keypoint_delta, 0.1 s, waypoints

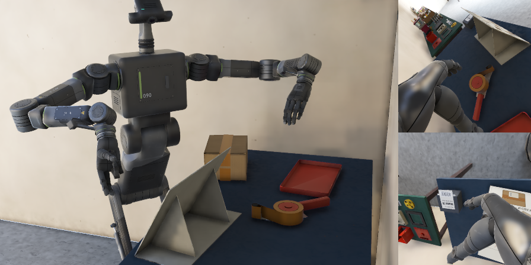R -281 529 1284, 41 24 -88, -23 96 15, 96, tips 15 -13 123, 24 105 125, 6 107 126, -10 40 66, -22 39 60. L 343 496 1714, -2 100 -3, 53 4 84, 96, tips 15 23 117, 21 -117 118, 4 -117 119, -12 -118 115, -28 -112 97. Base. Camera 1592, -1 30 95, 100 4 0

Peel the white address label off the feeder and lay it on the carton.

R495501499501499500502499500t500500500i500501500m500500500r500500501l500500500 L496498500499500499500499498t500500500m500500500l499498498 B498483510
